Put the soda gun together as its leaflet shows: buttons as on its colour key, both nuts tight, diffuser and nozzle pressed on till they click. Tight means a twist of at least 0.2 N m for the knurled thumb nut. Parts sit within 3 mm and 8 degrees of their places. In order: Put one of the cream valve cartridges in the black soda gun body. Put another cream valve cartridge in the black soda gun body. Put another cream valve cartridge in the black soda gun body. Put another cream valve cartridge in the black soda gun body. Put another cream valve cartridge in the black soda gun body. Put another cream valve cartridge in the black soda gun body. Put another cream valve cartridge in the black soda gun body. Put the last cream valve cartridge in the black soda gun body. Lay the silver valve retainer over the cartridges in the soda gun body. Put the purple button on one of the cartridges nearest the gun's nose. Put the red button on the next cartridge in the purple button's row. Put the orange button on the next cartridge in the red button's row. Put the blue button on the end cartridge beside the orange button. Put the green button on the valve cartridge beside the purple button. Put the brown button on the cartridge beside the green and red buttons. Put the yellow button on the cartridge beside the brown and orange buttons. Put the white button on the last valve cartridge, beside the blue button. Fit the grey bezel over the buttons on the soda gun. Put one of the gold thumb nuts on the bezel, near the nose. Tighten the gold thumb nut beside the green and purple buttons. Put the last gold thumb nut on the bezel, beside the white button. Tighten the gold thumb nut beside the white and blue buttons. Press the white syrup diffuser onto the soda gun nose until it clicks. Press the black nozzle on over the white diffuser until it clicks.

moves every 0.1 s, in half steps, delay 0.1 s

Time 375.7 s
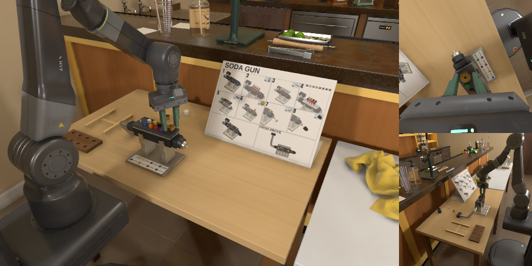C533 R477628448500600500421500438032e427503408

R500498500500392500500
R498498499500392500500
R499498498500394500500
R499500498500394500500
R500500500500392500500
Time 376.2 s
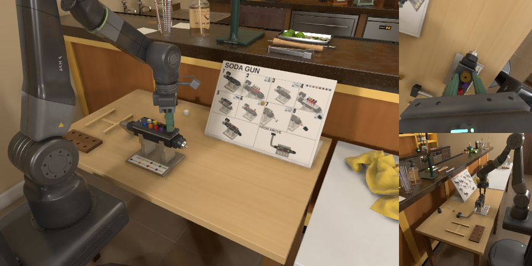C533 R477628448500600500512500401032e427503408

R500500500500392500500
R498498499500392500500
R498498499500392500500
R498500499500392500500
R501500498500392500500
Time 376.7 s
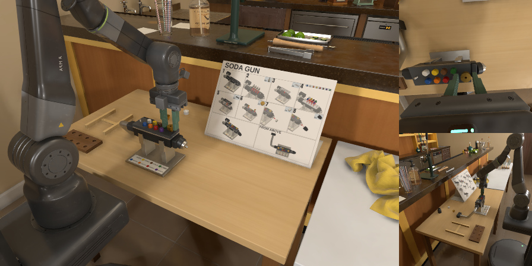C533 R477628448500600500591500459032e427503408

R501498498501392498500
R500498500501392498500
R498500499500392500500
R498500499500392500500
R499498498500392500500
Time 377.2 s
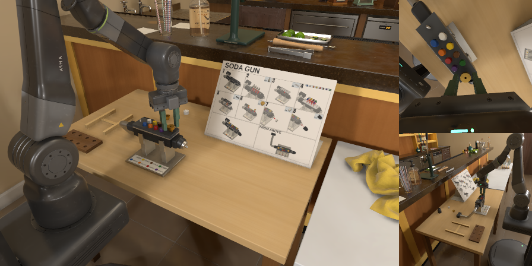C533 R477628448500600500582500557032e427503408

R499498498500392500500
R500500500500394500500
R500500500500394500500
R500500500501392498500
R498498499501392498500
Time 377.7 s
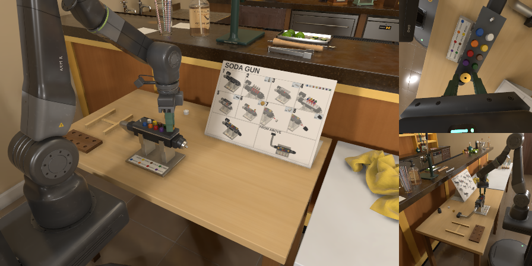C533 R477628448500600500494500600032e427503408

R498498499500400500500
R499500498500438500500
R501500498500478500500
hold
hold
